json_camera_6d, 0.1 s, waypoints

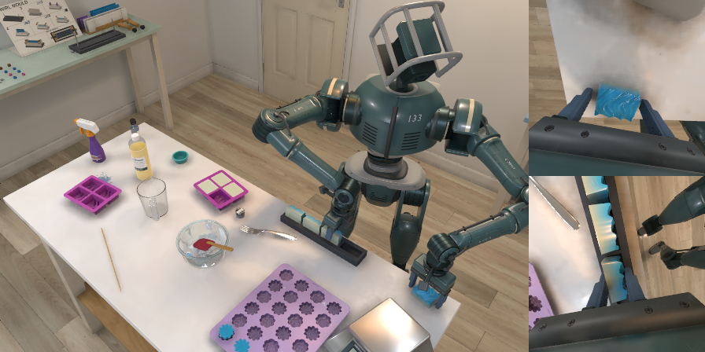R 221 185 1452, -11 67 73, 66 -50 56, 28. L 474 345 1311, 2 75 66, -62 -50 60, 84. Base. Camera 2053, -2 -76 -65
{"right": {"position": [0.221, 0.185, 1.452], "rotation": [-0.746, -0.540, 0.389, 0.657, -0.505, 0.560], "gripper": 0.028}, "left": {"position": [0.474, 0.345, 1.311], "rotation": [-0.782, 0.423, -0.457, -0.622, -0.504, 0.599], "gripper": 0.084}, "base": [0.000, 0.000, 0.000]}

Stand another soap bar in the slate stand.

{"right": {"position": [0.221, 0.186, 1.454], "rotation": [-0.746, -0.540, 0.389, 0.657, -0.505, 0.560], "gripper": 0.023}, "left": {"position": [0.473, 0.345, 1.310], "rotation": [-0.782, 0.423, -0.457, -0.623, -0.504, 0.599], "gripper": 0.085}, "base": [0.000, 0.000, 0.000]}
